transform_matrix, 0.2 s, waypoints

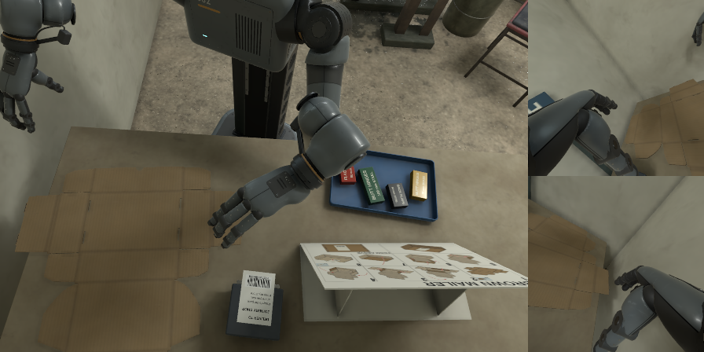R 488 -318 226, 0 0 -100, 100 0 0, 96, tips 17 -13 122, 29 106 124, 6 107 125, -18 107 121. L 561 233 300, 34 -24 -91, -75 52 -42, 96, tips 17 13 122, 29 -106 123, 6 -107 125, -18 -107 121. Base. Camera 753 325 921, -41 -13 -90, -40 92 5
right matrix: 0.000 1.000 -0.002 0.488 1.000 0.000 0.000 -0.318 0.000 -0.002 -1.000 0.226; gripper: 0.096; thumb: 0.017 -0.013 0.122; index: 0.029 0.106 0.124; middle: 0.006 0.107 0.125; ring: -0.018 0.107 0.121
left matrix: -0.570 -0.747 0.341 0.561 -0.821 0.518 -0.240 0.233 0.003 -0.417 -0.909 0.300; gripper: 0.096; thumb: 0.017 0.013 0.122; index: 0.029 -0.106 0.123; middle: 0.006 -0.107 0.125; ring: -0.018 -0.107 0.121
base: 0.000 0.000 0.000

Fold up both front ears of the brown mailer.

right matrix: 0.000 1.000 0.000 0.486 1.000 0.000 0.000 -0.318 0.000 0.000 -1.000 0.226
left matrix: -0.570 -0.747 0.342 0.560 -0.822 0.517 -0.240 0.233 0.002 -0.418 -0.909 0.301
base: -0.019 0.000 0.051
